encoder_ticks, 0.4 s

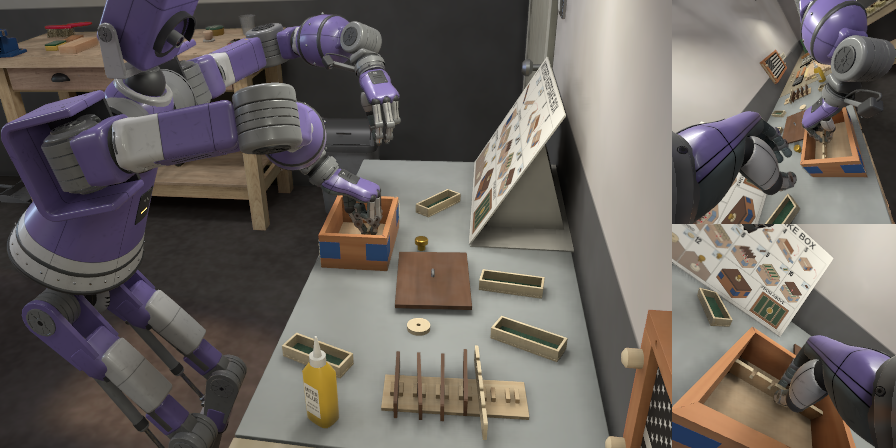R joints 132 0 -117 110 51 -83 123, 476 87 902, 16 -2 -99, 99 -6 16, 0, tips 15 37 124, 16 55 126, 6 45 64, -10 43 57. L joints 135 77 -97 109 121 -56 -34, 478 237 1043, 8 -15 -99, -49 86 -17, 22, tips 15 -29 124, 24 -65 125, 6 -66 125, -10 -40 66. Torso joints 397. Base. Camera 688 -1031 1507, -22 86 -46, 98 21 -6
3546,2053,722,3297,2624,1105,3442,0,15,37,124,16,55,126,6,45,64,-10,43,57,3579,2927,943,3293,3419,1413,1656,22,15,-29,124,24,-65,125,6,-66,125,-10,-40,66,397,0,0,2048

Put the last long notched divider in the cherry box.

3546,2053,721,3297,2624,1105,3442,6,15,32,124,15,62,126,6,44,69,-10,41,62,3579,2927,943,3293,3419,1413,1656,22,15,-29,124,23,-66,125,6,-65,125,-10,-41,66,397,0,0,2048
